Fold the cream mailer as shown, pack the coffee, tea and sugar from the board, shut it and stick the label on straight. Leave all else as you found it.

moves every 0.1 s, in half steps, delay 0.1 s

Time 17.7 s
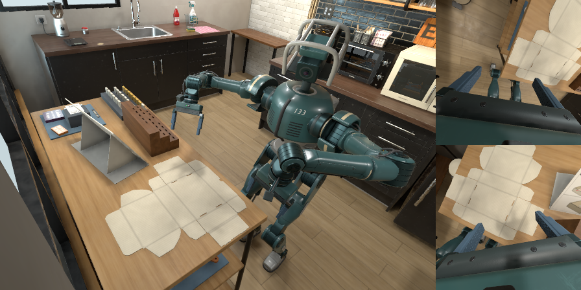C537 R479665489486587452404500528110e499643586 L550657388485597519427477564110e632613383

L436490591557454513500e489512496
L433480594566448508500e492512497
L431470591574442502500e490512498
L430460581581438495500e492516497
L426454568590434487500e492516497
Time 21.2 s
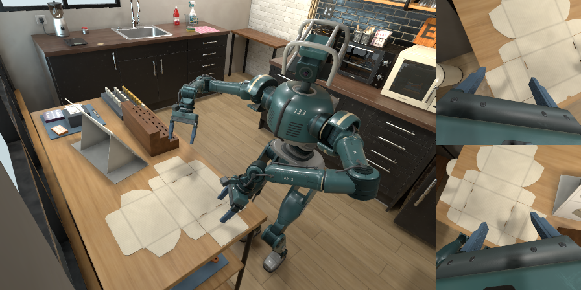C537 R474675481487587452404500527087e495647579 L517691407451587496493500600089e613626383

R476578457499502501460 L437532564501500501460e420518536
R478582463499500501460 L437540564500502500460e425524539
R482584468500500500460 L438544563499502501460e429528544
R483586469500500500460 L441548560499500501460e429536550
R485582474500500503460 L447548555500500500460e439536549
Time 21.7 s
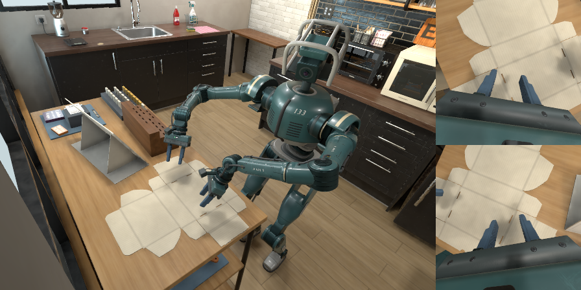C537 R467696469487587452404500527042e493657568 L499701425451587496493501600044e590632394

R491550484500500503467 L468530533501500501465e466518531
L491510511e490508509
hold
L501500499
hold
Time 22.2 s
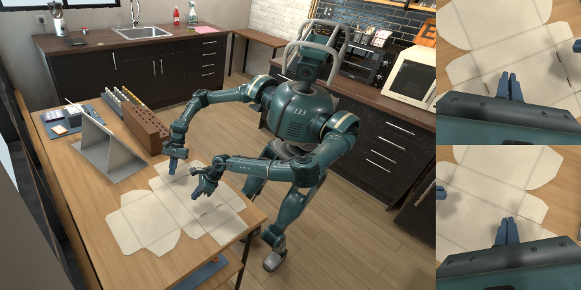C537 R465708465486587452404499527000e494661564 L492708433450587496493500600000e582636401

hold
R508526501499502499500 L510524505
R515550502 L516546509
R517556504500502500500 L515550511
R513546502 L509542508
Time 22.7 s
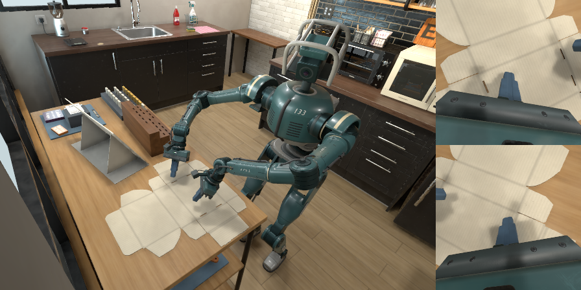C537 R467713466486587452404500528000e495663565 L494713434450587496493500600000e582639401

R507538502500502500500 L507534505
R506528500 L507526499
R529514488 L528514486e519496483
R560512474 L556508472e538486464
R574512466 L572508463
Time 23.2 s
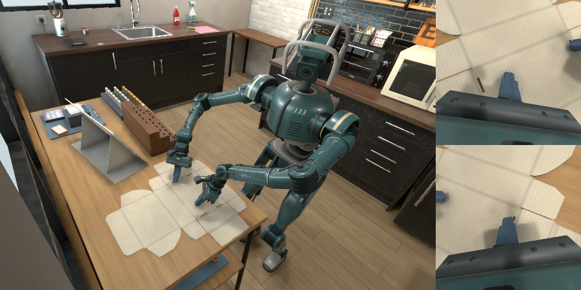C537 R470721465485586452404499529000e496666565 L497720434450586497493500600000e584643400

R576512465 L574508463
R576512462 L573508465
R576512465 L573508465
R576512465e505516461 L573508465
R577512466 L572508463
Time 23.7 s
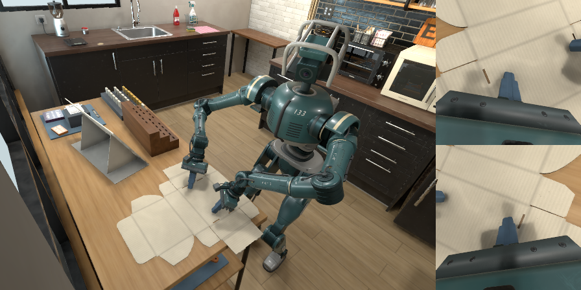C537 R489721456484586452404498529000e497672558 L516720425449586497493500600000e600641388

R577512466 L572508463
R571512469 L569506466e561490478
R547512480 L545506479
R522512491
hold
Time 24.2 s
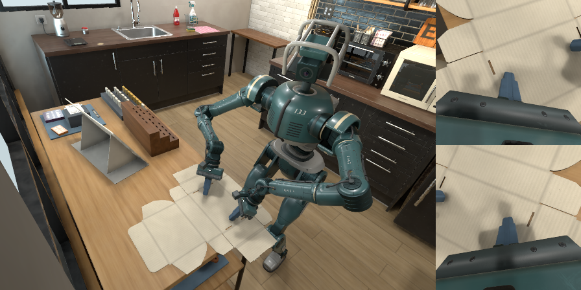C537 R505721449484586452404499529000e498676549 L532720417449586497493500600000e616639382

L501506499
R507506499 L501502499
R509484498 L500482497
R514462501500504497500 L492460497500506497500
R541462507501514499500 L469460495498528494500
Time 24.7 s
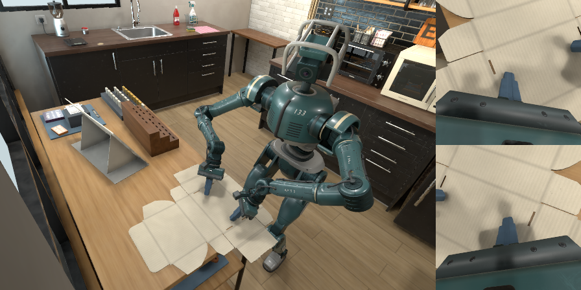C537 R507720448485587452404499529000e498676548 L533719417450587496493500600000e616638382

R573482513503524497500 L448478493496548490500
R584498514503528497500 L440492489498554489500
R584502514503528497500e525530453 L438498488498556491500
R590504514503530497500e532534445 L434498489498558491500e451536520
R593504514504532499500 L433500490496562490500e443554526
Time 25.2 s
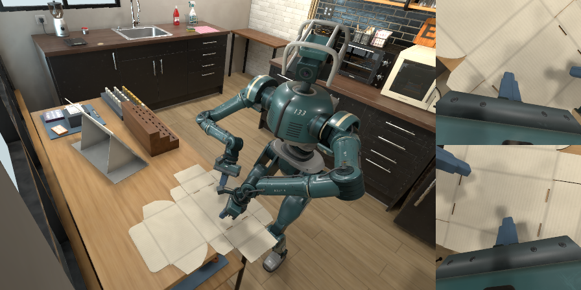C537 R524715451477588458412500548000e502681540 L520713414459590512532502595000e606631385

R591504515504532499500 L435500490496562490500
R591504515503530497500 L435500490496560490500
R588506515503528497500 L449512494498548494500
R586504512503528497500e543508427 L476534497499522499500
R579508510503524497500e503456409 L496546496
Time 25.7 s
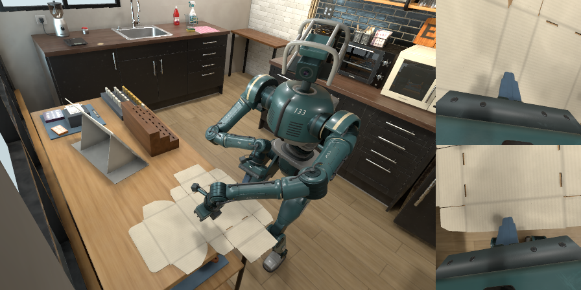C537 R549716456468589468430500571000e516692523 L503714412478594527576499565000e587643396

R542524505500514503500e483446435 L502542496
R507540502497504505500e484468476 L501528499
R496544498494500505500e492492499 L500518500
R491540492494500505500e497502505
R482530486494500508500
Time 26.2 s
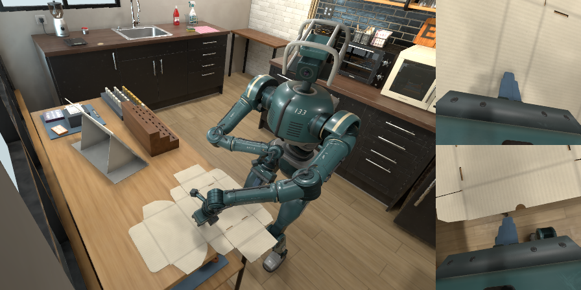C537 R559723457461587470439500579000e516685510 L502720411478594526577500563000e586648398

R478518485495500507500
R478502485497500503500
R481486485
R485464489
R486442491
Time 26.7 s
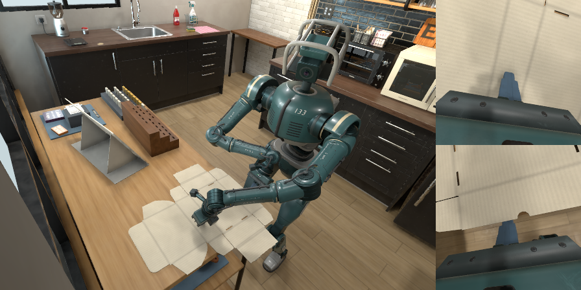C537 R555726453457584467439500579000e514684511 L502720411478594526577501563000e586648398

R482420486e478448472
R476404482e466410458
R467400475e463390461
R462404469e462380472
R455410465500498500500e465372485
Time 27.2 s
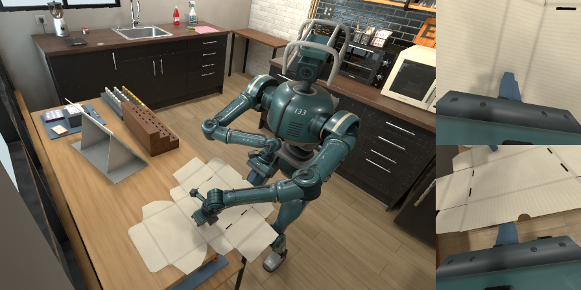C537 R550704450457584467439500579000e508666504 L502720411478594526577501563000e586648398

R447414459e467366499
R440422454e480396510
R436428449e485432513
R430436445
R434448449
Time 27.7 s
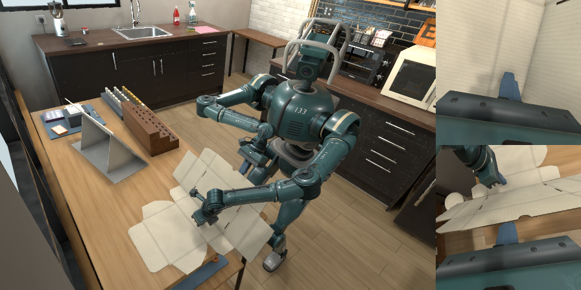C537 R536682439457584466438500579000e500638504 L502720411478594526577501563000e586648399

R458468468
hold
hold
hold
hold
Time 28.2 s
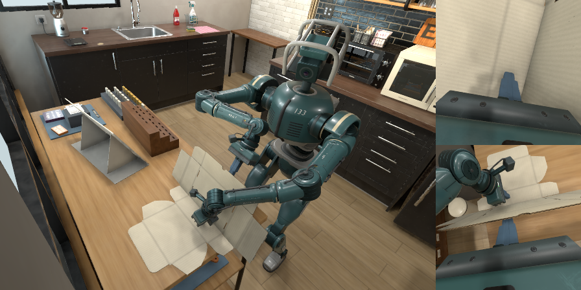C537 R527674432457584466438500579000e500634505 L502720411478594526577501563000e586648398

hold
R496504498
hold
hold
R504506502
R530524522
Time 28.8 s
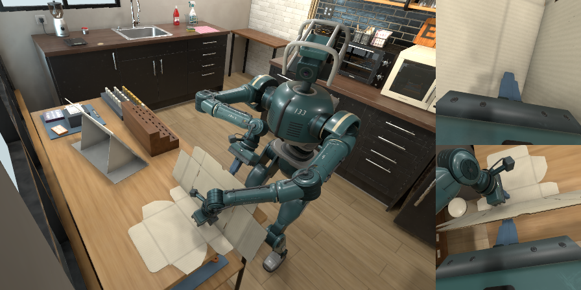C537 R527675432457584466438500579000e499635505 L502720411478594526577501563000e586648398

R554546543
R564560551e511528485
R564566548e514512480
R557570543e520508474
R551574540e517522477
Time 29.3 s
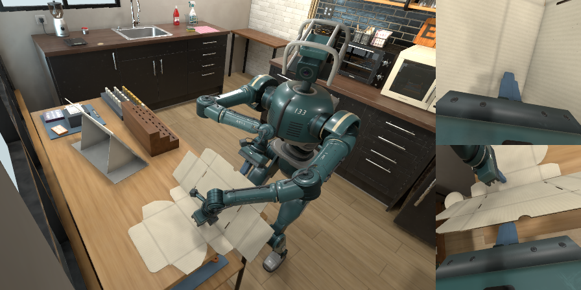C537 R541687442457584466438500579000e501639502 L502720411478594526577501563000e586648398

R545572535
R539562532501500499540
R532510530506500495540e509494486
R520456522508500491540e500452494
R485448498506500495540e485450513
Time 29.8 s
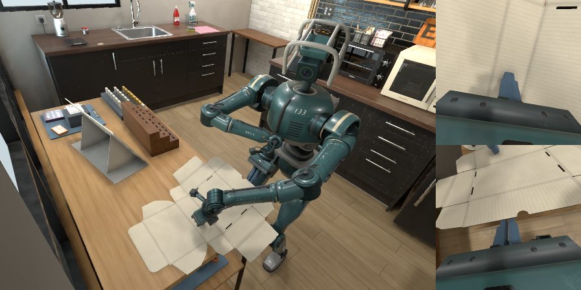C537 R552701452458585467438500579009e506645497 L502720411478594526577501563000e586648398

R444470470500500503540e476468530
R419498451495500507540e474486534
R411518442492500509540e477498531 L503512500
R414530442491500511540e483512526 L503482500
R428536452491500511536e491526516 L504448496504498499540
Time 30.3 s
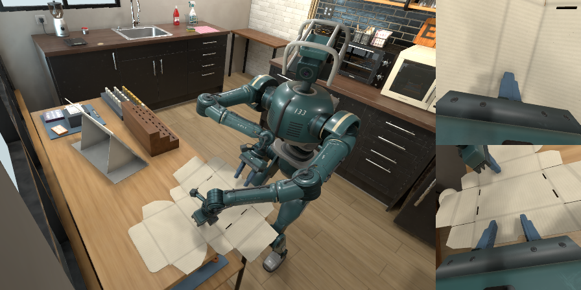C537 R538696444456583466438499579054e501637503 L502720411478594526577501563000e586648398

R466552480489500512500e501538501 L508434479517484501540
R500568503486500515500 L518446460533468501540e546492467
R515568511483500520500 L524462449544460501540e550508466
R516560512480500526500 L528470444549456502540
R515554511479500527500 L528478444549454502540
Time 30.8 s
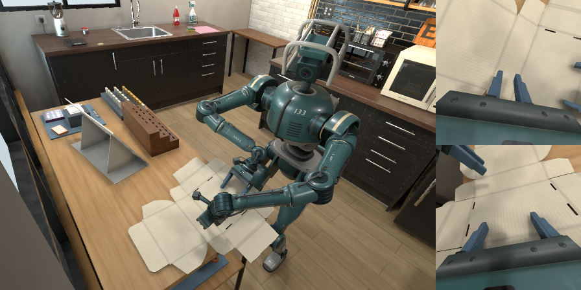C537 R530710439445572458439500579090e502647503 L506707404471586541563485576029e595645391

R512550508480500526500 L525476441549454502540
R507538505488500516500 L525476443549456502540
R503530503 L526478445549454502540
R503526503 L522482446549454502540
L515486447549456502536e548548497
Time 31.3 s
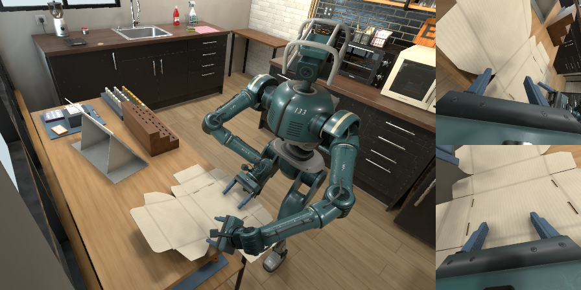C537 R533720440433552448439500579090e509658497 L513700388447561559529448580074e610653385

L506496452548456500500e539560505
R500526506505500493500 L497506457548454500500e533560511
L484512466549454502500e522560518
L478518469549454502500e516564524
L473524470549454502500e512564529
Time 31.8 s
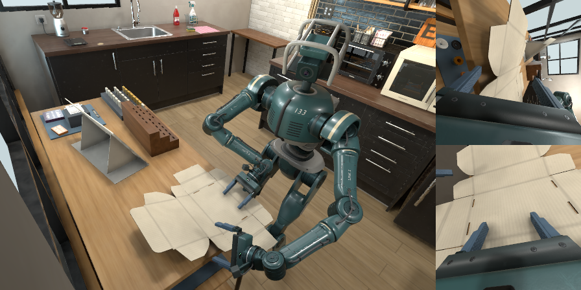C537 R533720440432551447439499579090e509658497 L515699376421533552500415553110e620667387

L475522474544458501500e510556529
L484514485527474500500
hold
L497502497
hold
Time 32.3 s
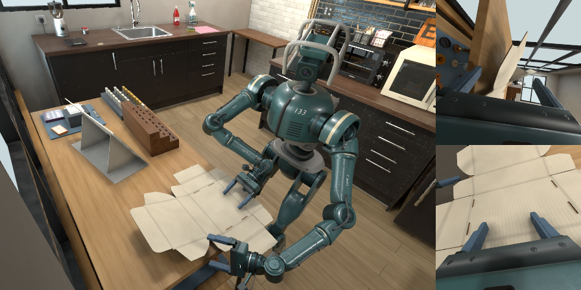C537 R533720440432551447439499579090e509658497 L510703371408518535490403522110e622678392

L494502502
L475504520501508501500
L454504538501514504500
L447502552501514504500
L460496557501514504500
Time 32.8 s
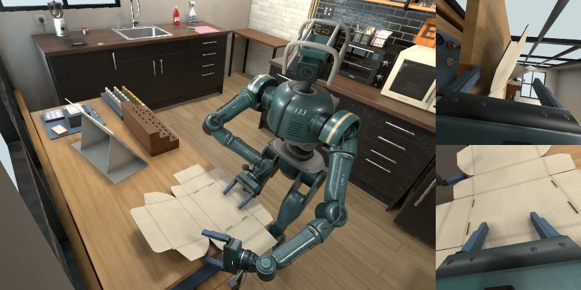C537 R533720440432551447439499579090e509658497 L504704377410516541493403523110e615679394

L488474550495522507500
L516452545489532512500
L537444536483540517500
L549448534479546524500
L556460533476548530500
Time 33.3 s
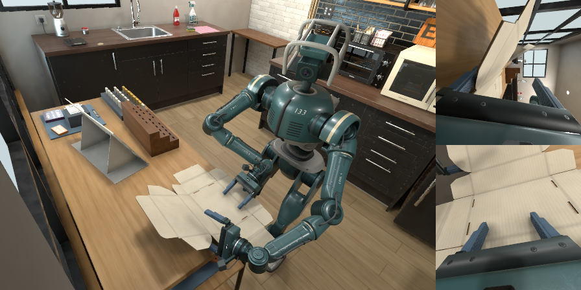C537 R533720440432551447439499579090e509658497 L506693390424512564512406532110e611677395

L565472534474546537500e504486489
L569486535472542541500e518494490
L573498537472540544500
L573510540469536543500
L571522538466532543500
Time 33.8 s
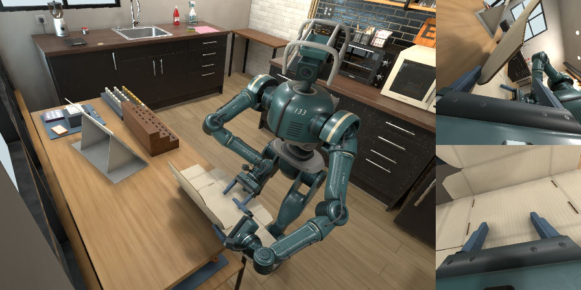C537 R533720440432551447439499579090e509658497 L524688400450510586558430542110e614675392

L566534535465530545500
L559544533462528542500
L552552529458526537500e540504494
L544556522457526533500e536498492
L536556516457524527500
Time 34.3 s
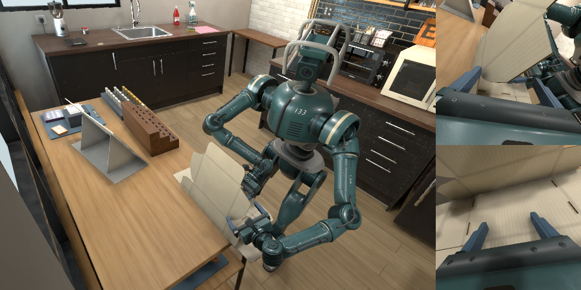C537 R533720440432551447439499579090e509658497 L541698409466528590589477540110e626678392

L529552515459520520500
L521542511472512511500
L510530505489504502500
L485498492514492485500
L462468481536480471500
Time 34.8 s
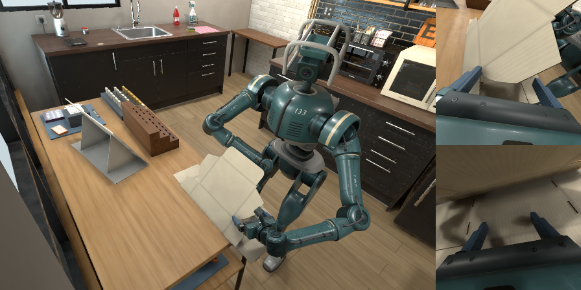C537 R533720441432551447439499579090e509658497 L547707412472545585595499532109e633678391

L449460473545472463500
L448464471545472457500
L447468470543472452500
L447474470541472450500e463488501
L449480470534474454500
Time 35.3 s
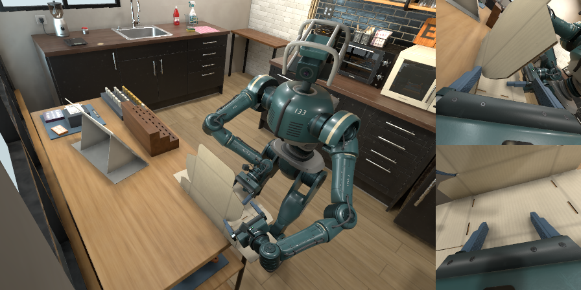C537 R533720441432551447439499579090e509658497 L535695406462520590578454543110e623678392

L454486472526476461500
L459492475520478469500
L467496478514480477500
L473500479510482481500
R500522503 L482504473504482483500
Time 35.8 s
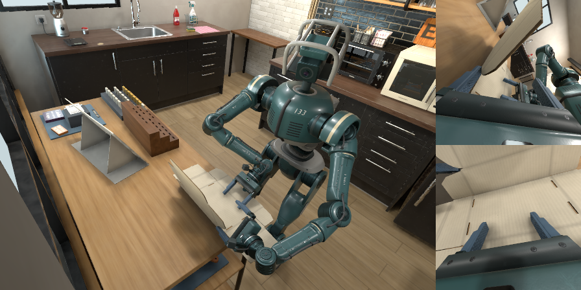C537 R533720440432551447439499579090e509658497 L525693400449515585551426543110e617676392

R496508498508498488500 L501510453496478477500
R493490498512496484460 L524514433488472471460
R499478514514498480460e472466522 L541514434482468465460e577468469
R510472539515498478460e469466528 L551512449481470461461e585460473
R520482568518498476460e468480539 L568508483480474456500e599452476
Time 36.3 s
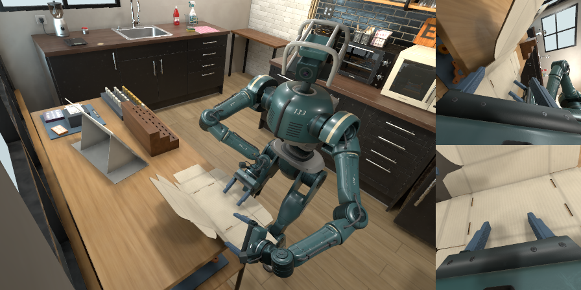C537 R533717443439563451437500578075e506654500 L530695386437537568518421559091e627672387

R525496585521500473460e469492546 L581508519479476452500e606444481
R530502591521500473460e472498546 L575510543476476449500
R530508588523500474460e476504545 L555512556475478450500
R529520581521500476460e482514543 L517518568475480453500
R527528567518500478465e488516535 L481522575474480459500
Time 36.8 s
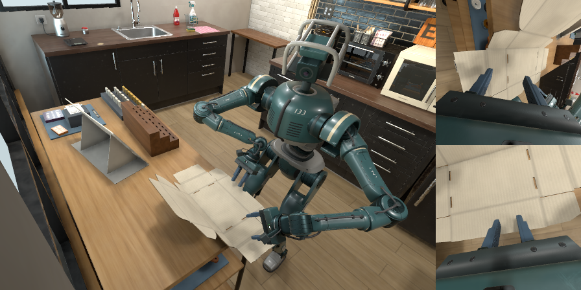C537 R540717466457584466437500577030e497652512 L547698394449575542469439573066e650657383

R518520538512502487500 L463524576475482463500
R506508513 L459524571474484464500
L454528562469486466500
L447532555467488465500
L441540542465492467500
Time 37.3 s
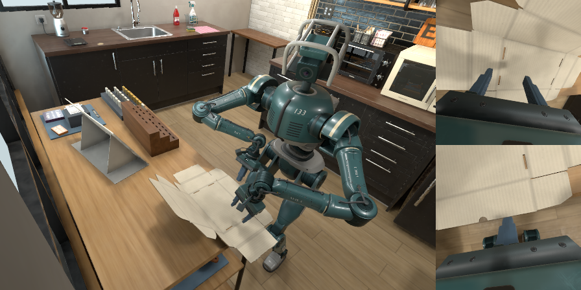C537 R543720473464589472437499578000e496654516 L536705414475596513442474578066e625656382

L443542526465496472500
L465526512478500485500
L487508503492500494500
hold
hold
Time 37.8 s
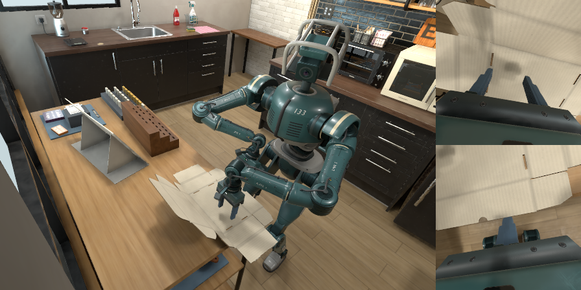C537 R543720473464589472437499578000e496654516 L527712419493599493438501578066e599657391

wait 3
R501500501
hold
hold
R500500500
hold
R502512506499500501500 L499516501
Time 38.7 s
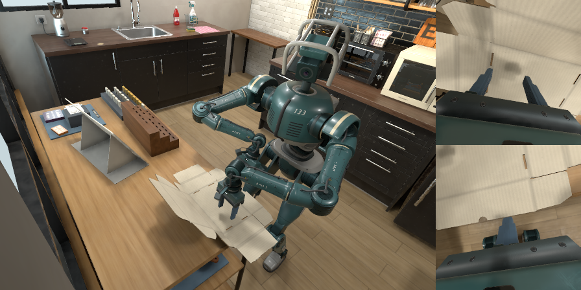C537 R543720473464589472437499578000e496654516 L527712419492599493438501578066e599657391

R508532515496500504500 L494544505500502500500
R504540510494498505500 L495556507
R489532494496500504500 L498548504
R481516485 L499530501
R480496486499500501500e494482502 L500518500
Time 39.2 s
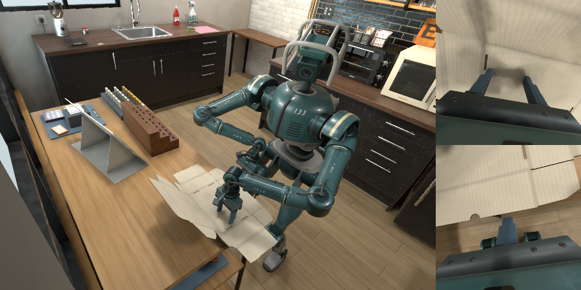C537 R543727474461587469437500578000e497659517 L526721420492599493438501579065e599661393

R482478486
R485462489 L501516499499500499500
R481452485 L503516500
R476450479
R470450473497500500500
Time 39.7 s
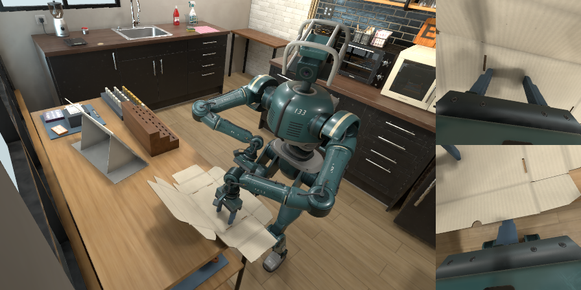C537 R539721472461587469437500578000e495653518 L525721420491599494438499579065e599662393

R465456467495500497500e484458525
R461466465492500491500e480464541
R458476465490500485500e481472554
R455486465490498480500
R453492462492498475500
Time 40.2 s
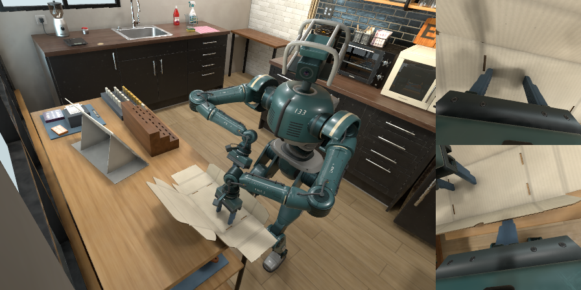C537 R531711464468588465437508577000e490644527 L525721420490599493438499579065e599662393

R454498463493498474500
R457504466493498477500
R465508472491498481500
R473512479492498488500
R491504492496500498500
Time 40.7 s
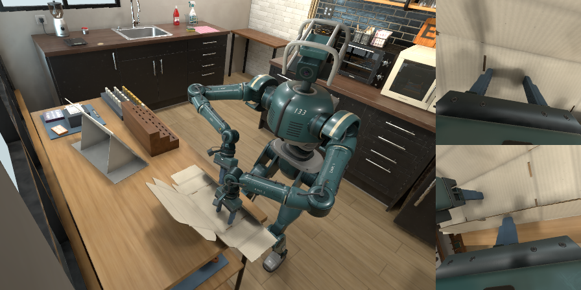C537 R521711456489590458439527575000e488643540 L525721420490599493438499579065e599661393

R513492512504502510500
R530486524509502519500e504488465
R538492531510502523500e504488454
R538500531508502525500e511498443
R538508531508502525500e514506437 Le497496500
